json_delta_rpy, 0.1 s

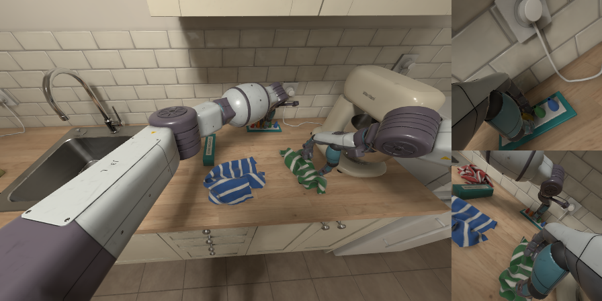R 522 -360 1029, 0 1 -100, 98 17 0, 57, tips 21 19 154, 30 97 154, 6 96 154. L 895 -292 946, 1 0 -100, -100 6 -1, 13, tips 22 -39 153, 30 -74 154, 6 -71 154. Base. Head -5 45. Camera 195 -7 1448, 70 -6 -71, -9 -100 0

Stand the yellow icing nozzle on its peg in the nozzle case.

{"left": {"grip": 0.10, "thumb": {"thumb_x": 0.0, "thumb_y": 2.0, "thumb_z": 0.5}, "index": {"index_x": 0.0, "index_y": -1.5, "index_z": 0.5}, "middle": {"middle_x": 0.0, "middle_y": -1.0, "middle_z": 0.5}}}
